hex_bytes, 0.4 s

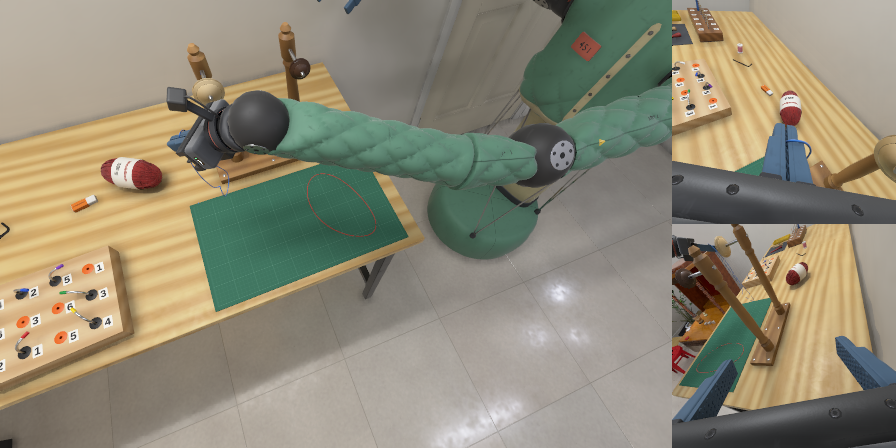R 7 505 917, -62 42 -66, -66 17 73, 110. L -276 457 381, -83 50 23, 27 0 96, 1. Camera 1572, 2 90 44, 100 -3 0

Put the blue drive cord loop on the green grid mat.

7FE8057FB7FF80080000063581190882778B7E8FFF
